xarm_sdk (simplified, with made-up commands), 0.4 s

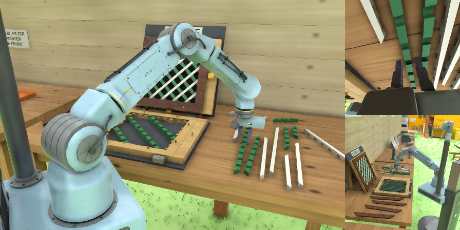R 677 102 48, 1 0 -100, 66 -75 0, 23. Base. Camera -24 -606 524, 45 81 -37, 87 -49 0
arm.set_servo_cartesian([676.7, 101.6, 47.5, 179.9, -0.3, 41.1])
arm.set_gripper_position(274)
base.move(0.0, 0.0, 0.0)

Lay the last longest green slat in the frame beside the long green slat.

arm.set_servo_cartesian([675.7, 102.9, 26.0, 179.9, -0.3, 41.1])
arm.set_gripper_position(280)
base.move(-0.1, 0.1, 0.0)
